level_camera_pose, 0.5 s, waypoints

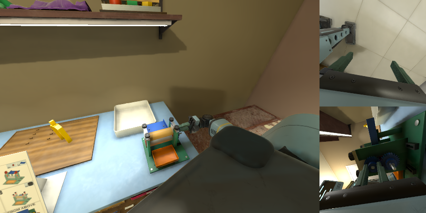R 123 505 456, -95 0 -32, 0 100 0, 25. L -260 1029 -283, 1 100 -1, -83 0 -55, 110. Base. Camera 1447, 0 59 81, 100 0 0
R531626364405500468500600500025 L435757179501600499417500445110 B500500500

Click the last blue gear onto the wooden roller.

R526626362405500468501600500000 L435757179501600500417500445110 B500500501
